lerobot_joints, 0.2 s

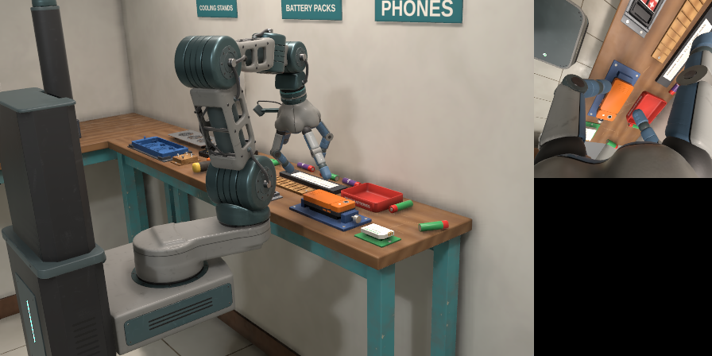R joints 15 -38 -26 128 4 66 36, 464 50 930, 20 6 -98, 94 -28 18, 58, tips 0 -39 157, 124 0 139, 0 38 156, -124 0 139. Torso joints 449. Camera -434 -1061 1347, 55 78 -30, 81 -59 -5
{"j1.pos": 14.8, "j2.pos": -38.1, "j3.pos": -25.5, "j4.pos": 128.0, "j5.pos": 3.8, "j6.pos": 65.6, "j7.pos": 35.6, "grip.pos": 36, "thumb_x.pos": 0.0, "thumb_y.pos": -39.2, "thumb_z.pos": 156.9, "index_x.pos": 123.5, "index_y.pos": 0.0, "index_z.pos": 138.6, "middle_x.pos": 0.0, "middle_y.pos": 38.0, "middle_z.pos": 156.2, "ring_x.pos": -123.5, "ring_y.pos": 0.0, "ring_z.pos": 138.6, "t1.pos": 449.0}

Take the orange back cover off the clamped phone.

{"j1.pos": 19.2, "j2.pos": -35.9, "j3.pos": -15.4, "j4.pos": 123.3, "j5.pos": -1.2, "j6.pos": 66.6, "j7.pos": 25.2, "grip.pos": 39, "thumb_x.pos": 0.0, "thumb_y.pos": -41.0, "thumb_z.pos": 157.2, "index_x.pos": 124.0, "index_y.pos": 0.0, "index_z.pos": 137.8, "middle_x.pos": 0.0, "middle_y.pos": 41.5, "middle_z.pos": 156.9, "ring_x.pos": -124.0, "ring_y.pos": 0.0, "ring_z.pos": 137.8, "t1.pos": 448.9}
